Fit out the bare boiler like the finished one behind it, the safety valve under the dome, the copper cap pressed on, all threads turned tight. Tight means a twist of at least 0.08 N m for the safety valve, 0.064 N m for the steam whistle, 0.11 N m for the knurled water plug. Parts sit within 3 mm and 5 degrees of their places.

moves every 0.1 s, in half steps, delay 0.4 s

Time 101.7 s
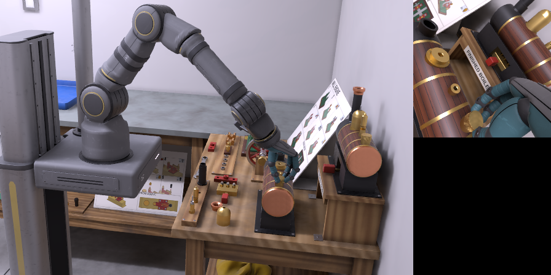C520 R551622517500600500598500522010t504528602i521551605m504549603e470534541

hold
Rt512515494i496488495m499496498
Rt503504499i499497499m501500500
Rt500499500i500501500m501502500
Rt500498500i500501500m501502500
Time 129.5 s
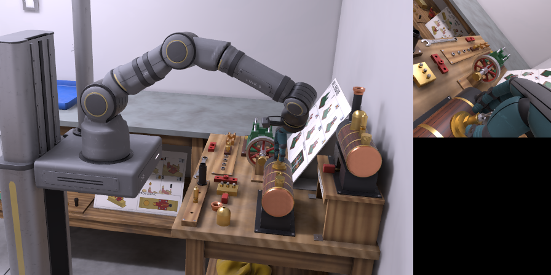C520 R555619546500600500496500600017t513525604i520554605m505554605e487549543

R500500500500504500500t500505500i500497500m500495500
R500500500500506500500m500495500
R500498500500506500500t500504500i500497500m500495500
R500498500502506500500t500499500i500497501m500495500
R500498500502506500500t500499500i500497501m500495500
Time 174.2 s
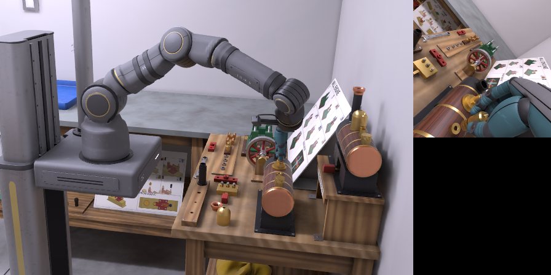C520 R552612530505600502513497599008t513529605i520549605m505549605e486548545

R498504498502500504500
R498508498503500510500
R500510496503500510500
R502510496501500508500
R500510498t500506499m500497499
R500510500t500505499
R500508500
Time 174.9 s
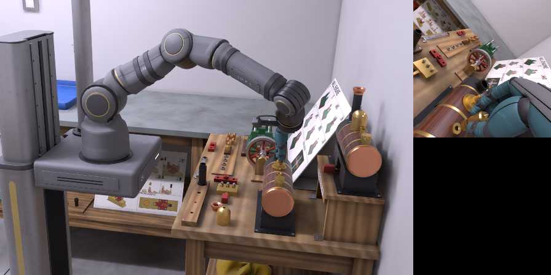C520 R552613530503600503513497599008t513529605i520549605m505549605e487549545

R500508498
hold
hold
R500502500
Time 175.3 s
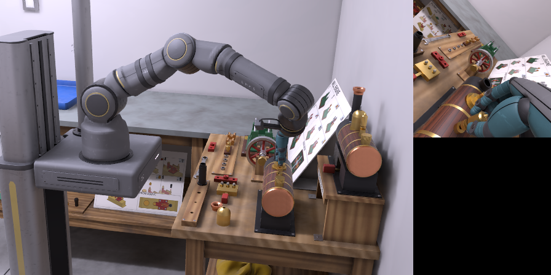C520 R552615530499600503514497599008t513529605i520549605m505549606e488552544

Rt500506498
Rt501507498i499497499
R500502500502508500500t501509497i499496498m500496498
R500502500500548500500t501511497i499495498m500495498
R500502500500596500500
R500500502500630500500m500495498e429408559
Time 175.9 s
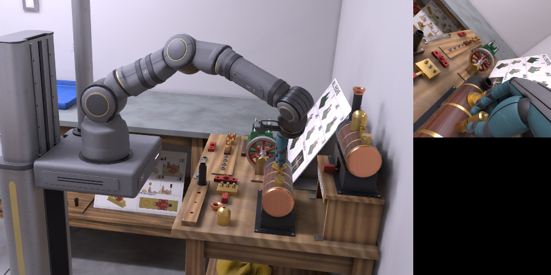C520 R552616530499600503514497599007t513529605i520548605m505549606e488552544

R500500502500642500500t501511496
R500500502500644500500
R500502502500642500500
R500502502500634500500e439462564
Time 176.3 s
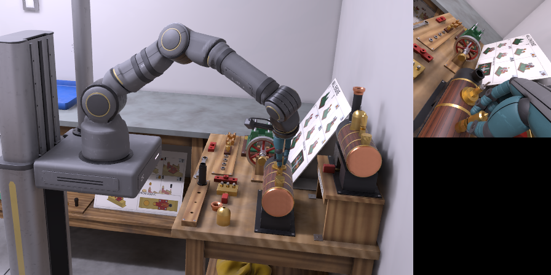C520 R552616530501600503547497588007t513529605i520548605m505548605e485546546

R500504502500624500500
R500506500500618502500
R502506500500616502500e520570667
R504502500498618500500
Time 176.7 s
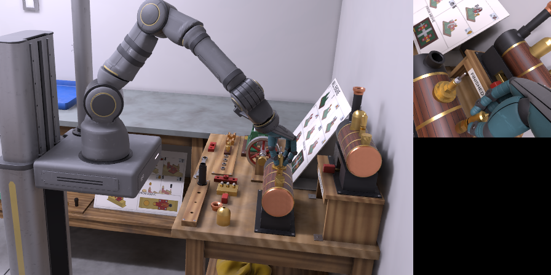C520 R552616530503600502598497520006t512529604i520548605m505548605e471532557

R506498501496622500500t502509498i498493498
R506496501496628500500
R506498501496634500500
R504500498496640502500
